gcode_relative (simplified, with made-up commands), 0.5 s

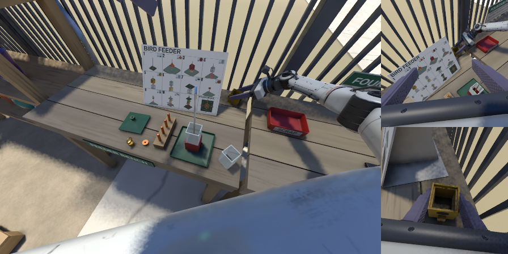R 670 -390 44, 55 51 -66, 68 -73 0, 59. L 529 25 482, 40 -68 -61, -87 -50 -1, 128. Base. Head -12 54. Camera 142 -15 543, 58 -13 -81, -21 -98 0

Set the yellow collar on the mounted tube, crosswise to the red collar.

T1 G91 G1 X-5.9 Y4.8 Z45.6 A0.7 B0.9 C-1.0 S49.4
